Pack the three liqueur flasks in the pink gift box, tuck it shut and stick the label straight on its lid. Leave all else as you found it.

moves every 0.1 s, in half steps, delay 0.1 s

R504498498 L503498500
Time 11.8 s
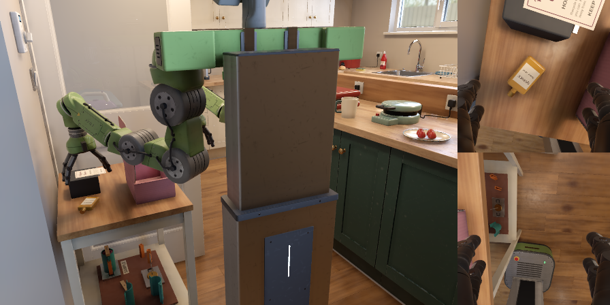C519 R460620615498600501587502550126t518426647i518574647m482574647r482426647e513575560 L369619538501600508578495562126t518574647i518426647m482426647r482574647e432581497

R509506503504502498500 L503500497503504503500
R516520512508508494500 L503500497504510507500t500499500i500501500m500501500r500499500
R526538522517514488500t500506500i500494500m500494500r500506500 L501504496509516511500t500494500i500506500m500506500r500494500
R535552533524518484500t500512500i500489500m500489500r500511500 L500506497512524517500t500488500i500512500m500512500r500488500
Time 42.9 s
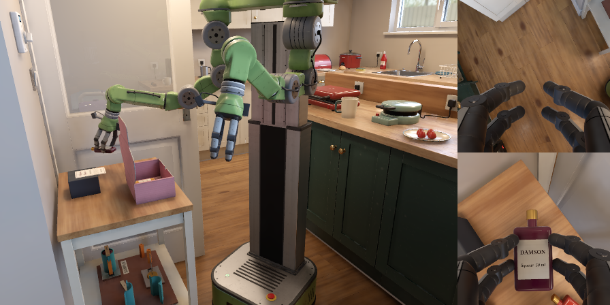C519 R359619622464593502509502600035t519475645i518526645m482531646r482468647e460568628 L494574453481593468504534594021t519519646i518481647m482481647r482519647e543546533

R563488537503466487500
R545490527502476488500
R527492518502486491500
R514496509
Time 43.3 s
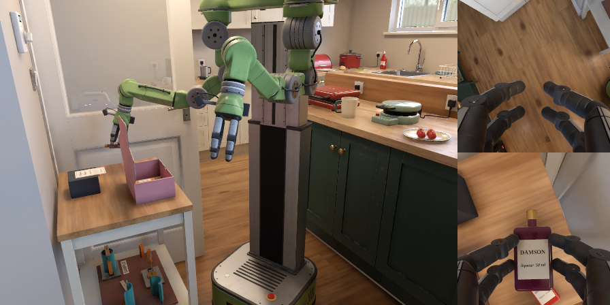C519 R370617628470595497489500599035t519475645i518526645m482531646r482468647e465567630 L494574453481593468504534594021t519519646i518481647m482481647r482519647e543546533

R505500504500498497500
hold
hold
hold
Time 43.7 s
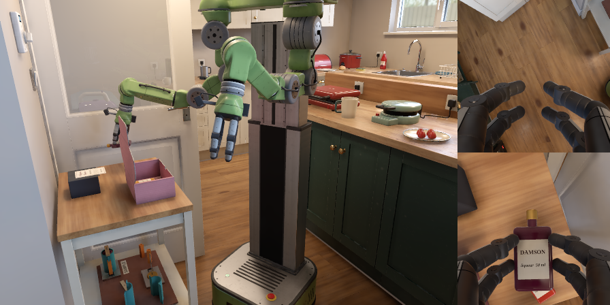C519 R371617629472596496487500599035t519475645i518526645m482531646r482468647e465567630 L494574453481593468504534594021t519519646i518481647m482481647r482519647e543546533

hold
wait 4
R501498496500498500500 B499500498
R502498488 B499499496
R501498483500498500500i500491497 B498498494
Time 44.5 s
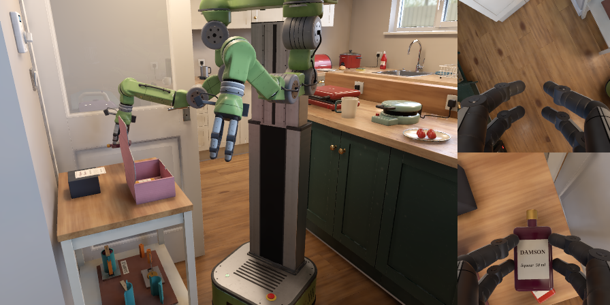C519 R371617629472596496487500599035t519475645i518526645m482531646r482468647e465567630 L493574453481593468505533594021t519519646i518481647m482481647r482519647e543546534

R501498477500498500500t500504499 B497498493
R499498470500496500500 B496498491
R499498466500494500500 B496497489
R500498459500494500500 B495496487
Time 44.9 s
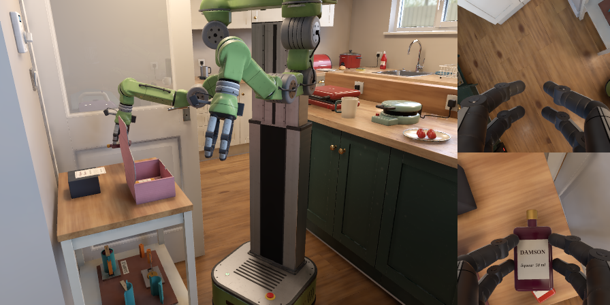C519 R371617629472596497486499599035t519475645i518526645m482531646r482468647e465567632 L489574456480593468507534594021t519519646i518481647m482481647r482519647e541546535

R498498455499494502500 B494496486
R498498450499494502500e493506489 Le498498499 B494496484
R500498447498494499500 B493496482
R498498442498492499500 B493495481
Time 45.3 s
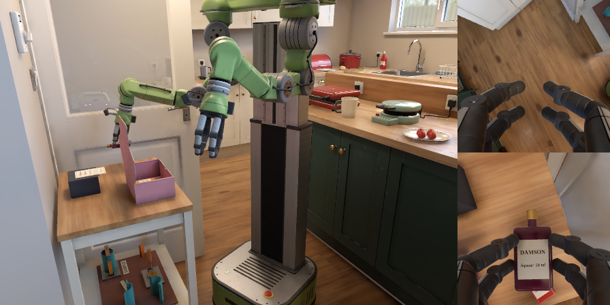C519 R371617629473596497487500599035t519475645i518526645m482531646r482468647e465567637 L482574462479593469512533593021t519519646i518481647m482481647r482519647e537546538

R498496437500492500500 B492494480
R498498433499492502500 B492494479
R498498431499492502500 L502498501 B491494478
R499498428500490500500 B491494477
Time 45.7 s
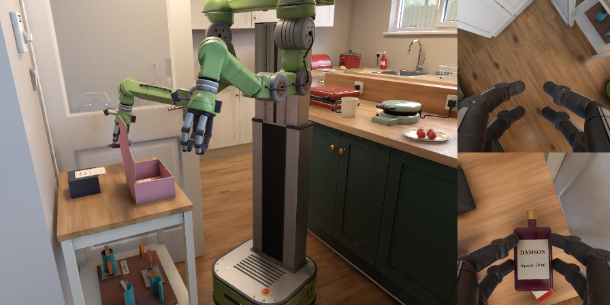C519 R371617629472596497487500599035t519475645i518526645m482531646r482468647e464567642 L473574469477593471517534593021t519519646i518481647m482481647r482519647e533546543

R497496425500490500500 B491494476
R497496424497490501500 B491494476
R498498420497490501500 B490494476
R498498421500490500500 B490494475
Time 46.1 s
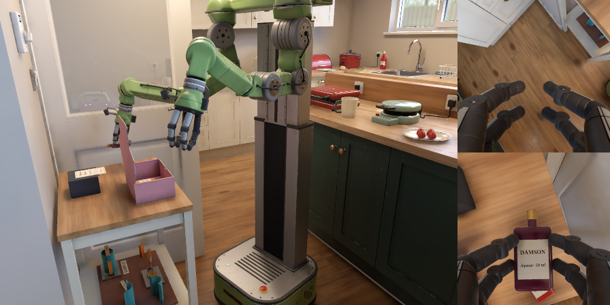C519 R371617629472596496487500599035t519475645i518526645m482531646r482468647e464565647 L463574479475593472524534591021t519519646i518481647m482481647r482519647e528546548

R498498422500490500500 B490493475
R500496421498490499500 B490493475
R498498421497490501500i500490497 B490493475
R497498421499490502500 B491494475
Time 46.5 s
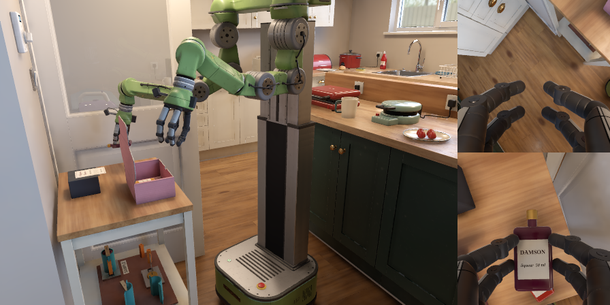C519 R371617630473596497487500599035t519475645i518526645m482531646r482468647e463564653 L454574490473593474530534589021t519519646i518481647m482481647r482519647e524546554

R496498424500490500500 B491494476
R498498428500490500500 B491494477
R499496428497492501500 B491494477
R498496431497492501500 B492494478
